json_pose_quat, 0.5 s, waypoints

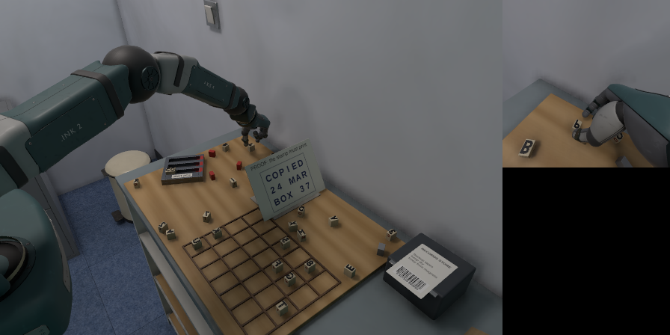R 740 354 52, -8 33 -94, 100 -2 -9, 16, tips 15 25 125, 15 69 126, 7 44 74. Base. Camera 207 -482 655, 43 69 -58, 82 -57 -6
{"arm": {"position": [0.740, 0.354, 0.052], "rotation": [0.147, -0.708, -0.685, -0.089], "gripper": 0.016, "thumb": [0.015, 0.025, 0.125], "index": [0.015, 0.069, 0.126], "middle": [0.007, 0.044, 0.074]}, "base": [0.000, 0.000, 0.000]}

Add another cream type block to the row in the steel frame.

{"arm": {"position": [0.739, 0.357, 0.038], "rotation": [0.148, -0.708, -0.685, -0.089]}}
